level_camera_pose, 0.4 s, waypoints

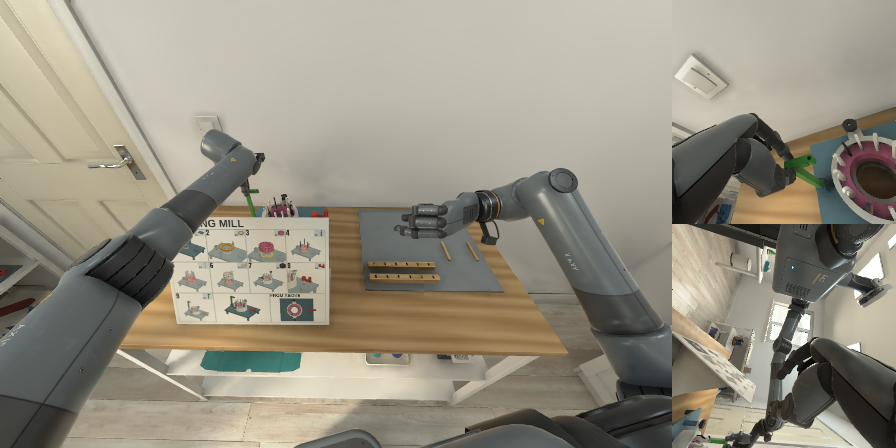R 147 316 359, -83 33 44, -53 -29 -80, 17, tips 17 23 123, 26 70 125, 6 43 75, -13 40 67. L -308 423 640, -1 100 1, 36 2 -93, 0, tips 17 -34 123, 24 -56 124, 6 -45 64, -14 -42 57. Base. Head -12 42. Camera 1425, 0 67 74, 100 0 0
R537579340417533544447471420017t500500500i500500500m500500500r500500500 L423606410499600501536502407000t500500500i500500500m500500500r500500500 B500500500 E500500

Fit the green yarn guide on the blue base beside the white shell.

R537579340416533544447471420018i500499500 L423608410t503486496i499514494r500501500 E499500
